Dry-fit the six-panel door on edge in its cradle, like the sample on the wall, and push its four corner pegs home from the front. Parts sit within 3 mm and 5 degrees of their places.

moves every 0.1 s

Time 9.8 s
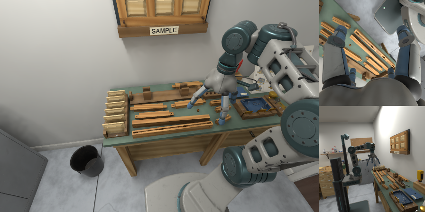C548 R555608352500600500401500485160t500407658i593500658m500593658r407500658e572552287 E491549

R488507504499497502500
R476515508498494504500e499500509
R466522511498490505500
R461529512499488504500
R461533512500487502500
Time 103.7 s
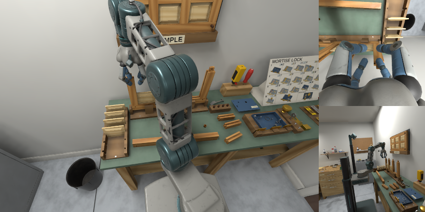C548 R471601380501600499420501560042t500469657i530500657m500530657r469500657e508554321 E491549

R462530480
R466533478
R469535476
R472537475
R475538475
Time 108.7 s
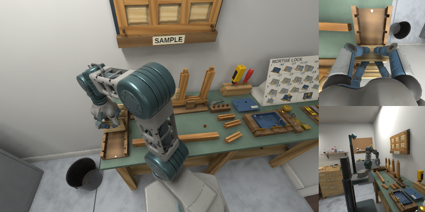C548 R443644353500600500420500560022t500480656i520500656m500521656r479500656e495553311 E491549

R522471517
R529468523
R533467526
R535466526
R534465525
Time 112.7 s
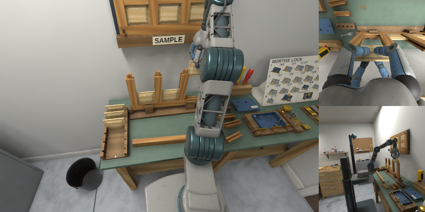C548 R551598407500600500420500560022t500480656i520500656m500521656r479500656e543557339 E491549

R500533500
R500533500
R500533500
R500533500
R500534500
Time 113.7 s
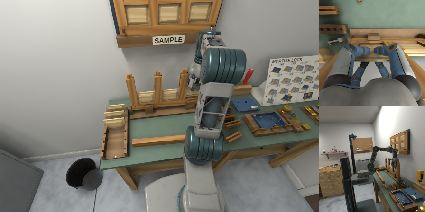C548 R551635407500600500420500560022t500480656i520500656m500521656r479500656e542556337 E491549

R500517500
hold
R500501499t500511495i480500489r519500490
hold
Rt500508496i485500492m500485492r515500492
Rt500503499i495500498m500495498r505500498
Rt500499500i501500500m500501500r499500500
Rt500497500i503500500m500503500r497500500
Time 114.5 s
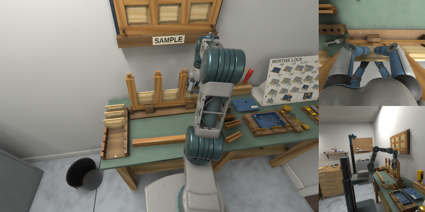C548 R551639407500600500420500560024t500479656i521500656m500522657r478500656e543556338 E491549

Rt500495500i505500500m500505500r495500500
Rt500493500i508500500m500507500r493500500
Rt500492501i508500501m500507501r492500501
R500500500t500496501i505500501m500504501r496500501
R500497500i502500501
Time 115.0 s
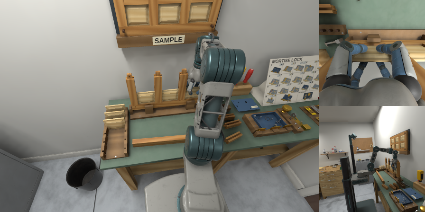C548 R551640407500600500420500560041t500470657i530500657m500530657r470500657e543557338 E491549

R500484500
R500468500
R500455500
R500448500t500493500i506500500m500506500r494500500
R501445499t500492500i507500500m500507500r493500500
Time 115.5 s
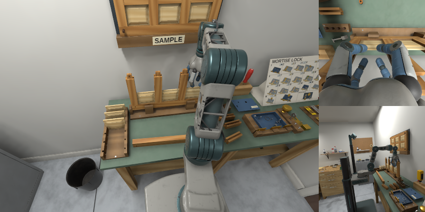C548 R551625407500600500420500560042t500470657i531500658m500530658r470500657e542556335 E491549

R502446497
R505450492
R508457486
R511469480
R514481475
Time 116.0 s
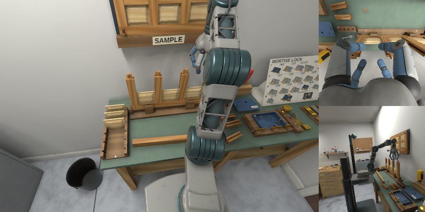C548 R554597402500600501420500560056t500462657i537500658m500537658r463500657e544555333 E491549

R518496469499499500500
R522507464499497500500
R525518462500496500500
R526527463500496500500
R526533466499496500500
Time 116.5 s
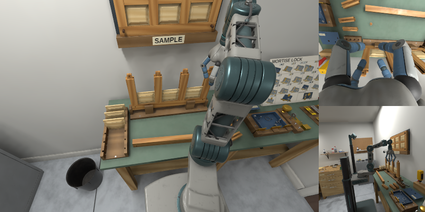C548 R566603383500600501417500556056t500462657i537500658m500537658r463500657e546552314 E491549

R527537471499495500500
R528540475499495501500
R529541477499495501500
R528542480500495500500
R527543482500495500500
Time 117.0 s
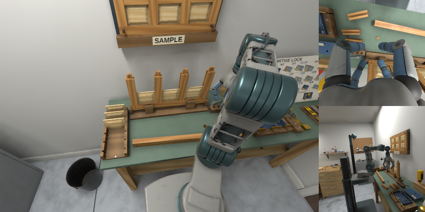C548 R581625369499600500412499547056t500462657i538500658m500537658r463500657e550552305 E491549

R527543482499494501500
R528543480499494501500
R528542477500495500500
R527540475500495500500
R525538474500495500500
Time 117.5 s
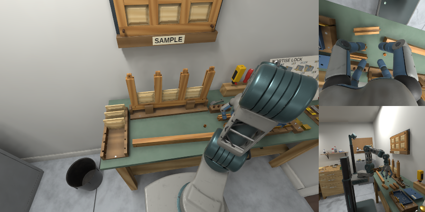C548 R594646359497600499408497539056t500462657i538500658m500537658r463500657e559552307 E491549

R522537474500495500500
R515530480500497500500
R508522488500499500500
R503512495
hold
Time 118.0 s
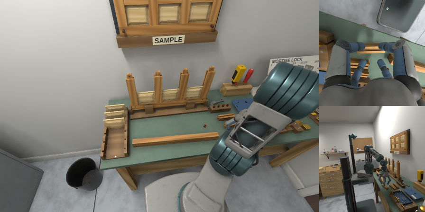C548 R603663349495600498406496533056t500462657i538500658m500537658r463500657e568552309 E491549

hold
hold
hold
hold
R500507501
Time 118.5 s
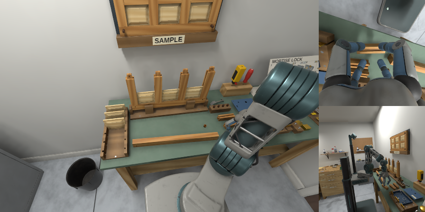C548 R603663349496600498406497533056t500462657i538500658m500537658r463500657e568552309 E491549

R501514502
R501517501
R500517500
R499516500
R500514500
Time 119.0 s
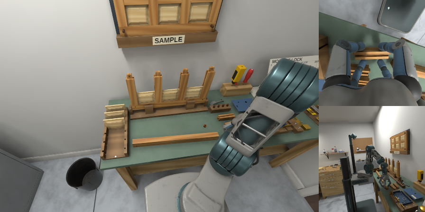C548 R603672349495600498406496533056t500462657i538500658m500537658r463500657e573553314 E491549

R500508500
hold
hold
Rt500504500i494500500m500494500r505500500
hold
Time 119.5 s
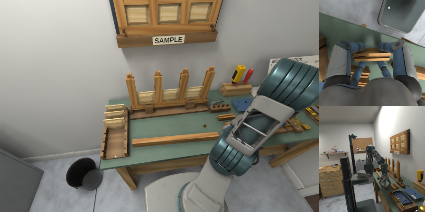C548 R603673349496600498406497533052t500464657i535500658m500535658r465500657e574554316 E491549

Rt500504500
Rt500504500i494500500m500494500r505500500
Rt500504500i494500500m500494500r505500500
Rt500504500i494500500
Rt500504500i500500499m500500499r505500500
Rt500502499i494500497m500494497r505500498
Rt500507497i484500494m500484494r513500495
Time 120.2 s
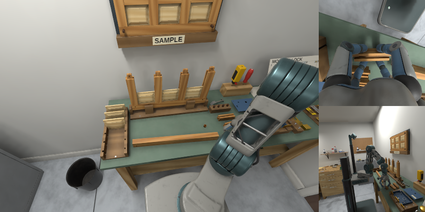C548 R603673349496600498406497533040t500470657i530500658m500529657r471500658e574554316 E491549

Rt500512494i476500489m500476489r521500490
R500498500t500514494i475500489m500476489r522500490
R500487500500500499500r520500490
R500475500501500497500t500512495i477500489
R499471500502500497500
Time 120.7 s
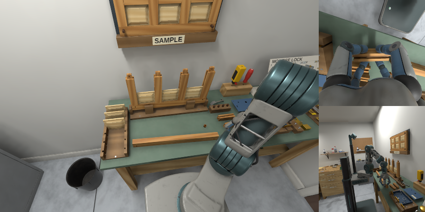C548 R603666349499600499406499533036t500472656i528500657m500527657r474500656e570552312 E491549

R499474499501500498500r519500491
R500485500
hold
R500500500500500500500
hold
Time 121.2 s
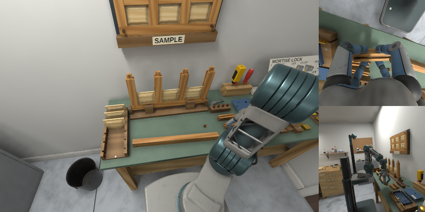C548 R603661349500600500406500533035t500473655i528500657m500527657r475500656e565552307 E491549

hold
R497489505
R492478512500501500500
R483472522500503500500t500510496i477501489m501477489r517501492
R476470531500504500500i477501489m501477489r516501492
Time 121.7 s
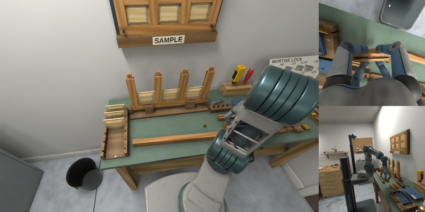C548 R598651356500600500407500536034t500474655i528500657m500527657r476500656e560552305 E491549

R473468535500504500500i477501489m502477489r516501493
R472467535500503500500i476501489m502477489r516501493
R473466535500504500500t500509497i476501489m502477489r516501493
R475463533500504501500i476501489m502477489r515501493
R478459529500504501500i476501489m502477489r515501493
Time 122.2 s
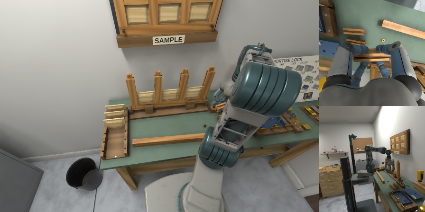C548 R585634373501600500409500542033t500475655i528500657m500527657r477500655e554552309 E491549

R481455525500505501500i476502489m502477489r515502493
R483452522500505500500i476502489m503477489r515502493
R484451520500505500500t500507497i476502488m503477489r514502493
R482453520500505501500i476502488m503477489r514502493
R479456522499505501500i476502488m503477489r514502493
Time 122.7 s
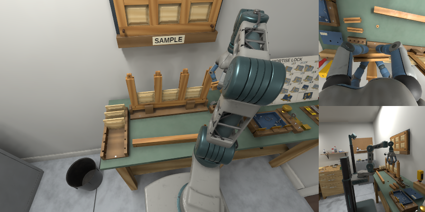C548 R574606386500600500414500552033t500474655i528500657m500527657r476500655e551552317 E491549

R473463527499505500500i476502488m503477489r514502493
R468470531500504500500i476502488m504477489r515503493
R463479534500504500500i476503488m504477489r515503493
R463486535500504500500i476503488m504477488r515503493
R469495530500503501500i476503489m504477489r516503493
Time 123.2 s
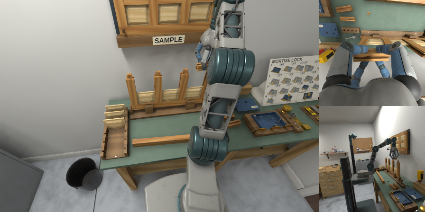C548 R556593403501600499419501558035t500473656i527500657m500527657r475500656e547556335 E491549

R477502523501502501500i476503489m504477489r516503493
R487508513i476503488m504477489r516503493
R494511505500501500500i476503488m504477489r517503492
R499507500i476503488m504477489r517503492
Ri476503488m504477489r517503492
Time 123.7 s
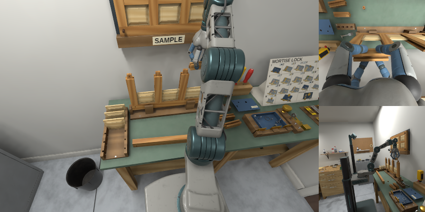C548 R551597407500600499420501560036t500472656i527500657m500527657r474500656e544558341 E491549

R501500500501500500500i476503488m504477489r517503492
Ri476503488m504477489r517503492
Ri476503488m504477489r517503492
Ri476503488m504477489r517503492
R499501500500499500500i476503488m504477489r517503492
R498502501i476503488m504477489r517503492
R499505501i476503488m504477489r517503492
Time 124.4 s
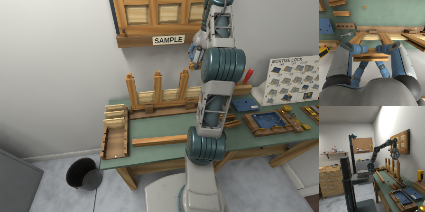C548 R550597407500600500419500559036t500472656i527500657m500527657r474500656e544558340 E491549

R500508500i476503488m504477489r517503492
R501509500i476503488m504477489r517503492
R501508500i476503488m504477489r517503492
R501506500i476503488m504477489r517503492
R500503500i476503488m504477489r517503492
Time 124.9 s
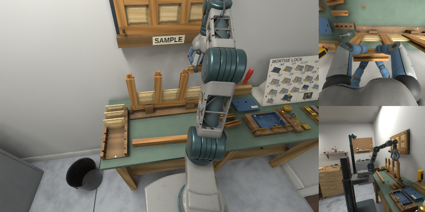C548 R551602408500600500419500559036t500472656i527500657m500527657r474500656e544557338 E491549

R499502500i476503488m504477489r517503492
R498503500i476503488m504477489r517503492
R498505499i476503488m504477489r517503492
R500506499i476503488m504477489r517503492
R501504500i476503488m504477489r517503492
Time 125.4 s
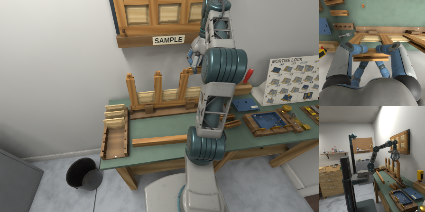C548 R550604407500600500419500559036t500472656i527500657m500527657r474500656e544556338 E491549

Rt501510496i476503488m504477489r517503492
Rt501510496i476503488m504477489r517503492
Rt501510496i476503488m504477489r517503492
R500501500t501510496i476503488m504477489r517503492
R500510500t501510496i476503488m504477489r517503492
R500520500t501510496i476503488m504477489r517503492
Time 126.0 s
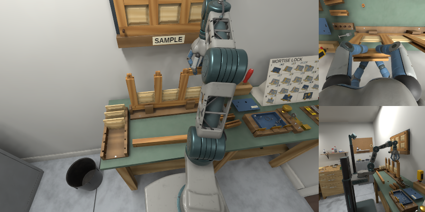C548 R550606408500600500419500559036t500472656i527500657m500527657r474500656e544556337 E491549

R500524500t501510496i476503488m504477489r517503492
R500524500t501510496i476503488m505477489r517503492
R500524500t501510496i476503488m505477489r517503492
R500524500t501510496i476503488m505477489r517503492
R500524500t501510496i476503488m505477489r516503492
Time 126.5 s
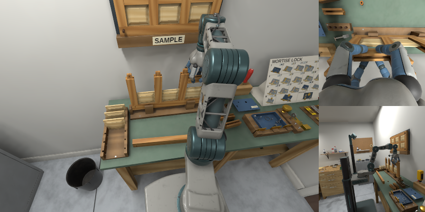C548 R550619408500600500419500559036t500472656i527500657m500527657r474500656e543556336 E491549

R500524499t501510496i476503488m505477489r516503492
R500524499t501510496i476503488m505477489r516503492
R500521500t501510496i476503488m505477489r516503493
R501513500t501510496i476503488m505477489r516503493
Rt501510496i476503488m505477489r516503493
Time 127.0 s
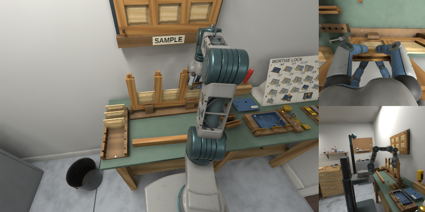C548 R550630408500600500419500559036t500472656i527500657m500527657r473500656e544556336 E491549

Rt501510496i477503489m505477489r517503493
Rt501510496i477503489m505477489r517503493
Rt500508497i482502492m503483492r513502495
Rt500503499i494501498m501494498r504501498
Rt500499500i501500500m500501500r499500500
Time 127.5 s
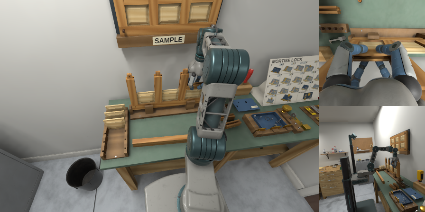C548 R551630408500600500419499559037t500471656i528500657m500527657r472500657e544556336 E491549

Rt500497500i503500500m500503500r497500500
R499501500t500495500i505500500m500505500r496500500
Rt500493500i507500500m500508500r493500500
Rt500492501i507500500m500508500r492500500
Rt500497501i504500500m500505500r495500500
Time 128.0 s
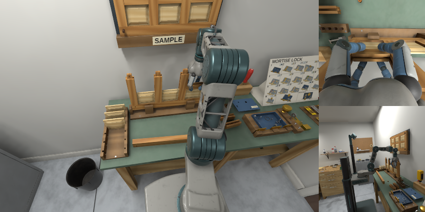C548 R550631407500600500419500559055t500462657i536500657m500536657r464500657e544556336 E491549

R500497500m500501500
R500486500
R500472500t500503500i497500500m500497500r502500500
R501459500t500504499i494500499m500495499r505500499
R501451499t500502500i498500500m500498500r502500500
